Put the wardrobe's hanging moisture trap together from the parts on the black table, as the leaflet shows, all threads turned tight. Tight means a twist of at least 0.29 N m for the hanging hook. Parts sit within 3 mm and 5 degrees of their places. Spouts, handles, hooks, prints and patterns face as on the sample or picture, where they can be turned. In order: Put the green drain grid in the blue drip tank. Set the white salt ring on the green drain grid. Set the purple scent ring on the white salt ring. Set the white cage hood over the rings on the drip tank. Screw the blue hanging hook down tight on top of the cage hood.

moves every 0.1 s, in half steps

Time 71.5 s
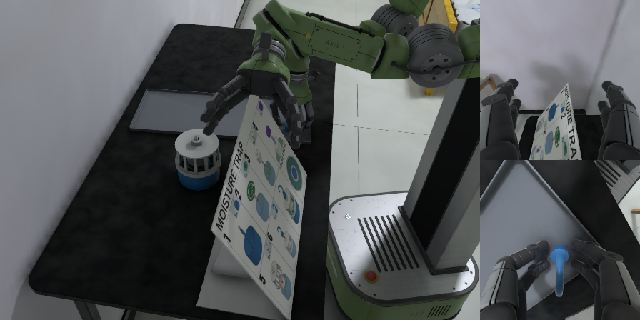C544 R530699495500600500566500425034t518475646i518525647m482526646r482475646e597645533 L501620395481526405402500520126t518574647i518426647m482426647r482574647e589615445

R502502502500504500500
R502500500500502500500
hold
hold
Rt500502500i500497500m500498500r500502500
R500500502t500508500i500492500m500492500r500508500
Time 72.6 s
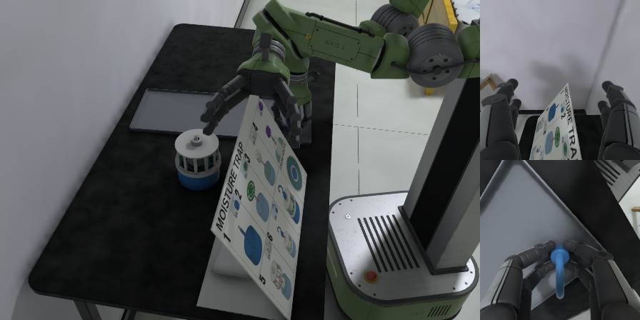C544 R530699495500600500565500424007t518488645i518511645m482512645r482488645e597645533 L501620395481526405402500520126t518574647i518426647m482426647r482574647e589615445

Rt500504499i500494498m500494498r500506498
Rt500506498i500490496m500489496r500511496
Rt500509496i500484493m500484493r500515494
Rt500509496r500514494
Rt500509496m500486494r500514494
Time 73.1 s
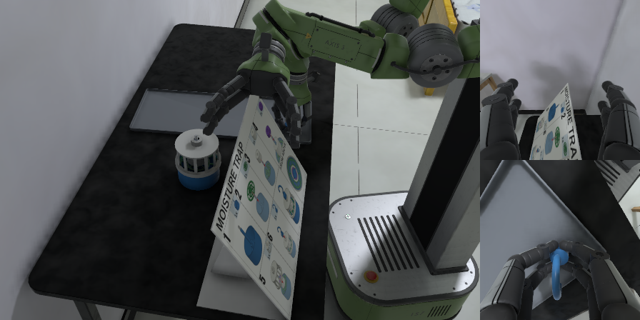C544 R530699495500600500565500424000t519491645i518507644m482508644r482490645e597645533 L501620395481526405402500520126t518574647i518426647m482426647r482574647e589615445

Ri500487494r500515494
Rt500509497m500486494
Ri500486494
Rt500509496r500515493
Rt499508497i500488495m500488495r500514494
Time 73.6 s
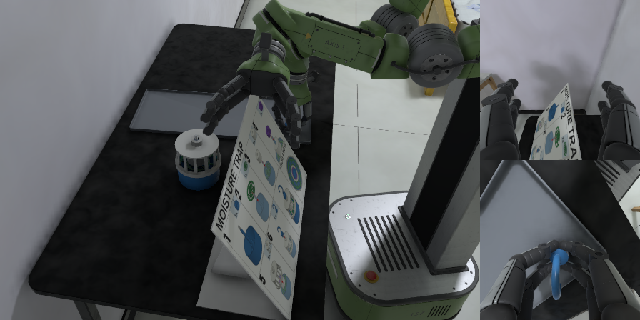C544 R530699495500600500565500424000t519492645i518506645m482507644r482490645e597645533 L501620395481526405402500520126t518574647i518426647m482426647r482574647e589615445

R500494500t499505498i500493497m500492497r500509496
R496476500500496500500t499503499i500495498m500494498r500507498
R486458502500492500500t500502500i500497499m500496499r500505499
R462444505500480500500t500501500i500498499m500497499r500504499
R438438506500466500500t499500500i500499500m500498499r500504499
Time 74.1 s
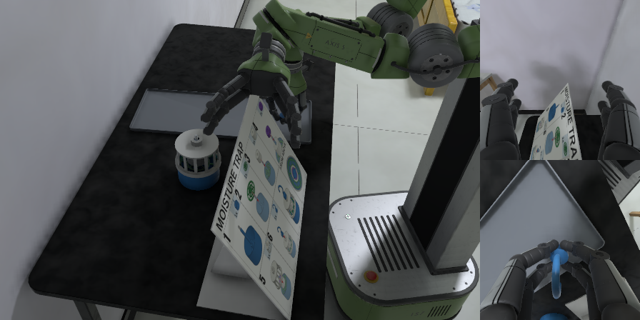C544 R524690496500600500573500432001t519491646i518508645m482509646r482489646e593643531 L501620395481526405402500520126t518574647i518426647m482426647r482574647e589615445

R420444506500456500500t499500500i500499500m500499500r500503499
R408454509500450500500i500499500m500499500
R404458510500446502500r500502499
R408460509500446502500
R417458510500448502500i500499500m500499499
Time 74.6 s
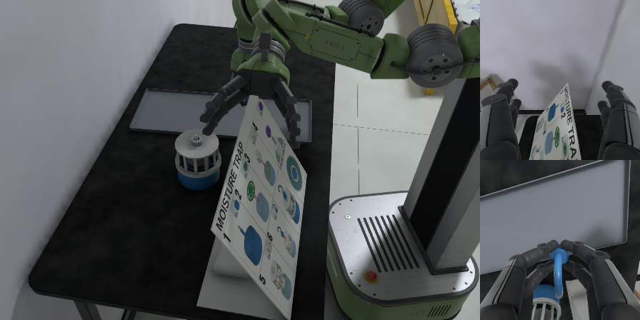C544 R500678498501600500596499473003t519490646i518509646m482510647r482488646e572636525 L501620395481526405402500520126t518574647i518426647m482426647r482574647e589615445

R427458511500454502500r500502500
R445464509500464502500
R463474509500474502500m500499500r500501500
R484486504
R496492500500496502500t500499500
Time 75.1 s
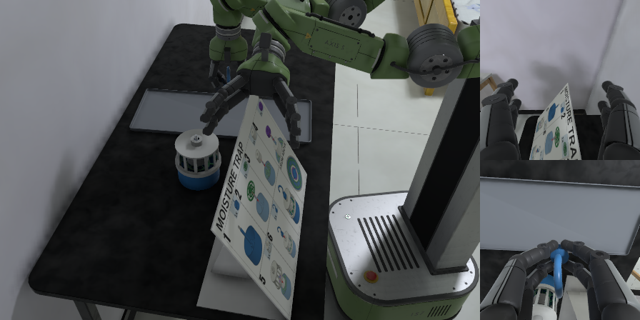C544 R488672500500600500600500498003t519490646i518509646m482511647r482488647e559628523 L501620395481526405402500520126t518574647i518426647m482426647r482574647e589615445

hold
hold
B501500500
Rt500501500 B506496500
B516488500
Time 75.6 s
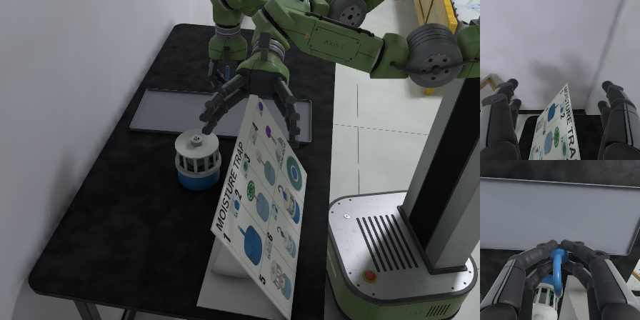C544 R487671500499600500600501498003t519490646i518509646m482511647r482488647e559629523 L500620395481526405402499520126t518574647i518426647m482426647r482574647e588615446

B527480500
B537474500
R493506509 B543469500
R497504504 B547465500
B548465500
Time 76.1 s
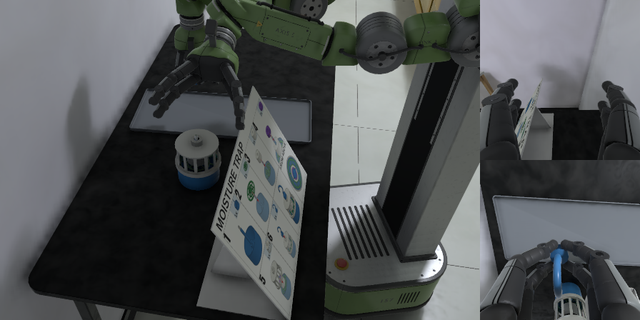C544 R463672513500600500600500498003t519490646i518509646m482511647r482488647e537629535 L475621408481526405402500520126t518574647i518426647m482426647r482574647e567615457

B546468500
B540472500
B532477500
B522484500
B511492500
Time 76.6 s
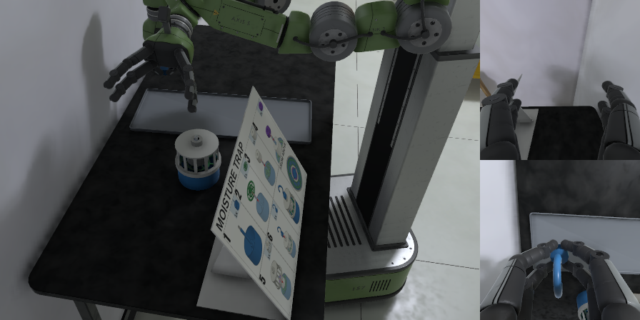C544 R443672523500600500600500498003t519490646i518509646m482511647r482488647e516629546 L456620419481526405402500520126t518574647i518426647m482426647r482574647e546615468

hold
hold
hold
hold
hold
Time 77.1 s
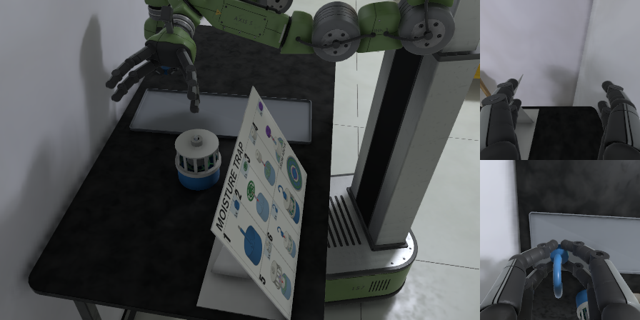C544 R444671522500600500600500498003t519490646i518509646m482511647r482488647e515629546 L457620418481526405402499520126t518574647i518426647m482426647r482574647e545615468

hold
hold
hold
hold
L512516513498502500500
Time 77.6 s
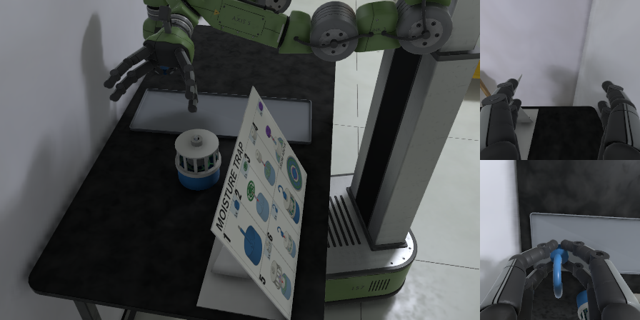C544 R444671523500600500600500498003t519490646i518509646m482511647r482488647e515629546 L457620418481526405402499520126t518574647i518426647m482426647r482574647e545615468

L518538530496504500500
L524558547494506501500
L531568557494506503500
L536578562494508503500
L536578564494508501500
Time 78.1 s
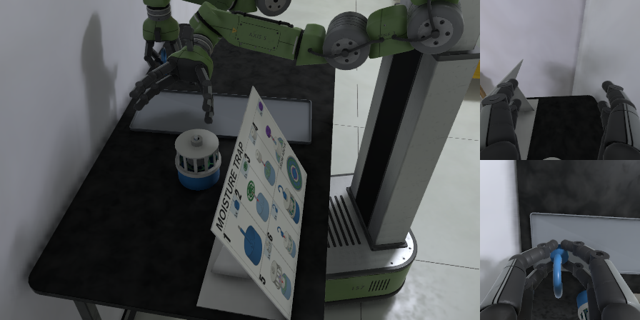C544 R444672523500600500600500498003t519490646i518509646m482511647r482488647e515629546 L464638432474520406404499526126t518574647i518426647m482426647r482574647e554621471

L536580566496508500500
L534580564496510500500
L532580565496510500500
L532580567496510500500
L533578569496512502500
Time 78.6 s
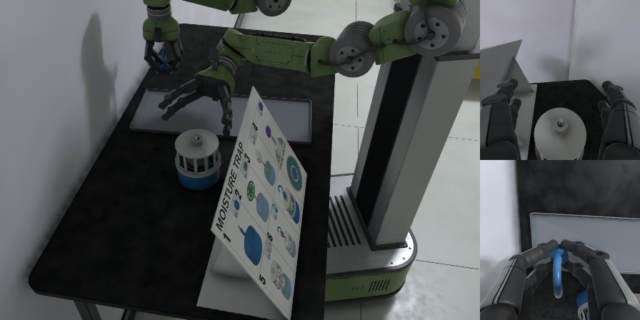C544 R444672523500600500600500498003t519490646i518509646m482511647r482488647e515629546 L472659450465516408406500535126t518574647i518426647m482426647r482574647e560628473

R504498498500498500500 L535576568498514500500
R509494479500492500500 L537572568502512500500
R517490456500484500500 L539572570506510497500
R524486431500474500500 L538568566506508497500
R527482412500466500500 L536562560506506497500
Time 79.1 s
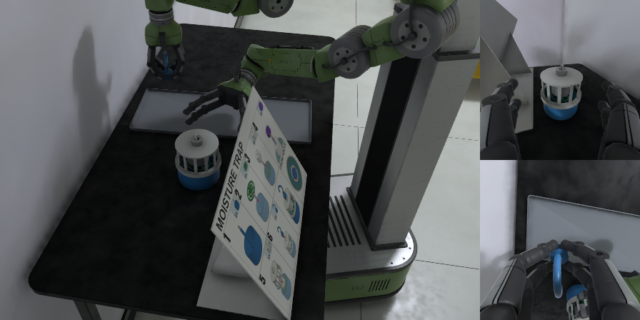C544 R447670512500600500599500512003t519490646i518509646m482511647r482488647e516628542 L481679469456517412410500545126t518574647i518426647m482426647r482574647e561633478

R530482402500462500500 L528548547506504497500
R532482397500460500500 L520532534506502497500
R534482399498460500500 L512514517
R536480401498460500500
R543478404500462500500 L502500500
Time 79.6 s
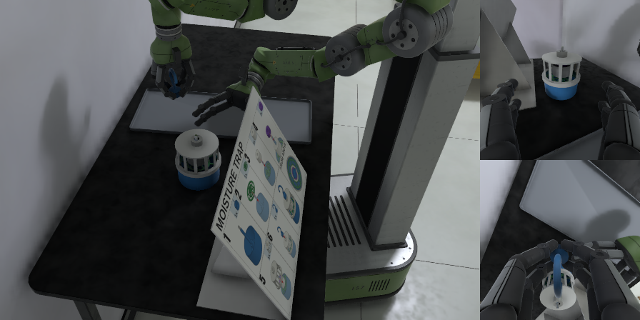C544 R456665485500600500588500548003t519490646i518509646m482511647r482488647e516623530 L485685475455520413411500546126t518574647i518426647m482426647r482574647e560634482

R547476408500462500500
R551478409498462500500
R554478411498464500500
R556480413500464500500
R556484413500464500500
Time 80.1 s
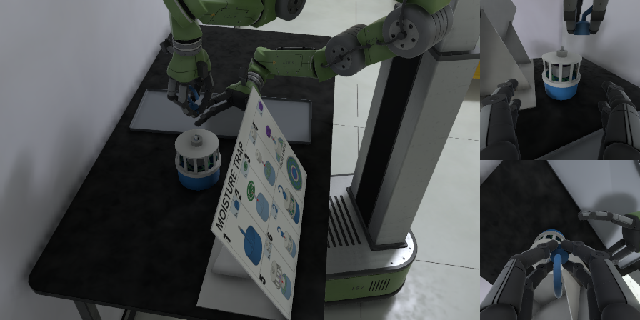C544 R470660460500600501566500575003t519490646i518509646m482511647r482488647e520617516 L485685475455521413411500546126t518574647i518426647m482426647r482574647e560634482

R554494415498466500500
R551504425498468500500
R542512445500474500500
R528512464500484500500
R514508482498492500500
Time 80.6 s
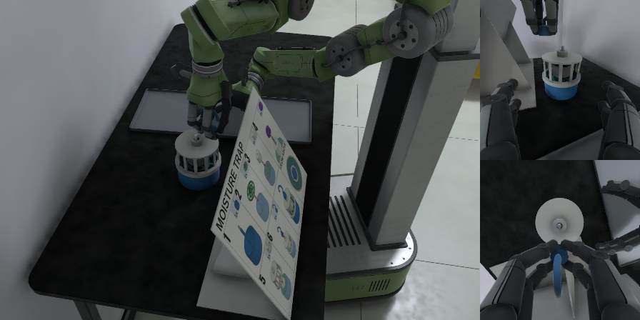C544 R480662444500600501548499588003t519490646i518509646m482511647r482488647e524612506 L485685475455521413411500546126t518574647i518426647m482426647r482574647e560634482

hold
hold
hold
hold
hold
L500498502
